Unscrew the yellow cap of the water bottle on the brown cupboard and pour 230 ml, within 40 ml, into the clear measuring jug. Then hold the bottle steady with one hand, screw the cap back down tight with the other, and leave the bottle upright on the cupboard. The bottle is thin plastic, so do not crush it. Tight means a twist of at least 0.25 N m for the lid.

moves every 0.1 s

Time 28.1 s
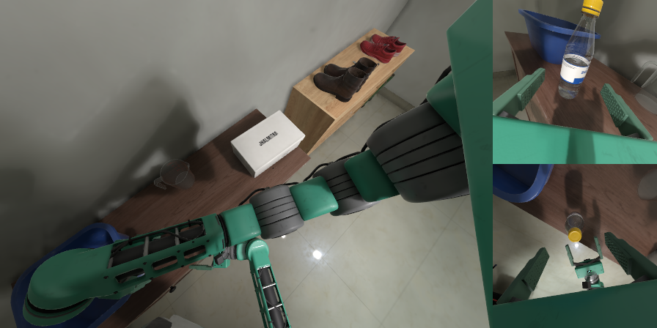C569 R430641229500600500504500600104e518596259 L447681230401517498498500600104e534632148

R500513501500500500460 L480503499
R499517500 L472504499
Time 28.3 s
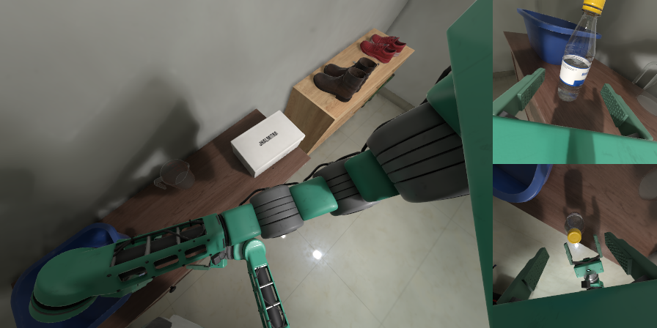C569 R430643230500600500504500600104e518597260 L443681230401517498498500600104e535632150

R499520499 L466505499
R499521500500500500460 L465506500
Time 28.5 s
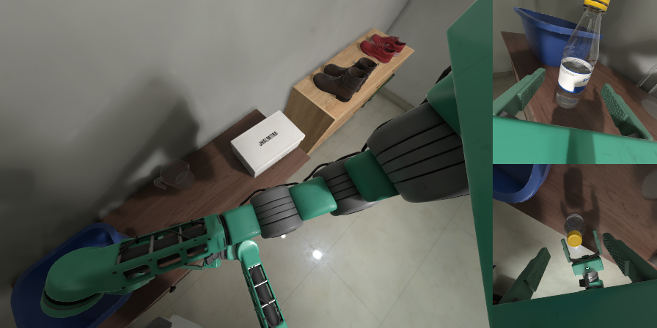C569 R429647230500600500504500600094e518599260 L436682230401517498498500600104e535633153

R500520500500500500460 L467506500
R500519500500500500461 L469506500500500500484
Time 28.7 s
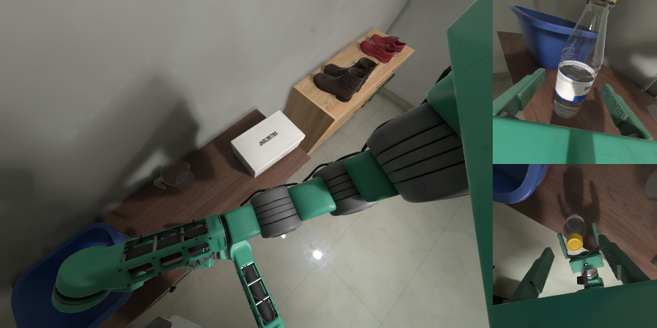C569 R429650230500600500504500600081e518600260 L431683230401517498498500600104e534633156

R500516500 L474504500
R500512500 L479503500500500500478
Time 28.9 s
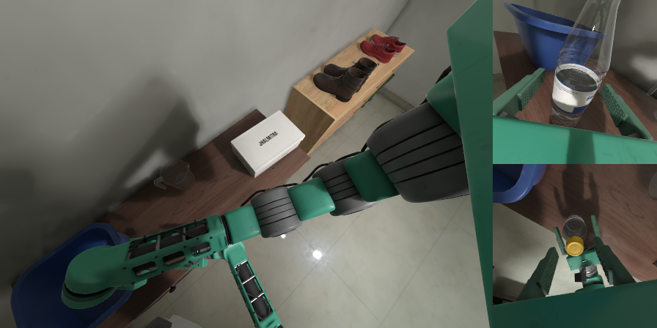C569 R429655230500600500504500600058e518601260 L424685229401517498498500600104e533633159

R500508500 L487502500
R500505500 L492502500
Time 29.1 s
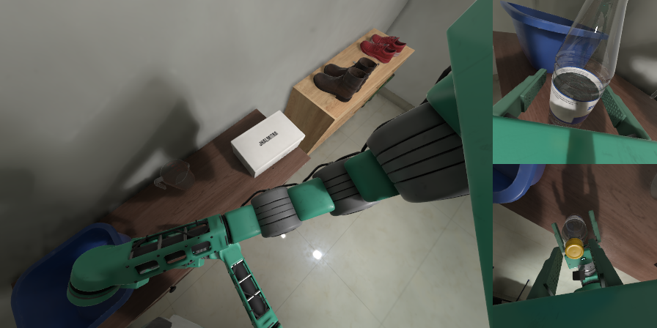C569 R429657230500600500504500600046e519602260 L421685229401517498498500600094e532634161

R500502500
hold
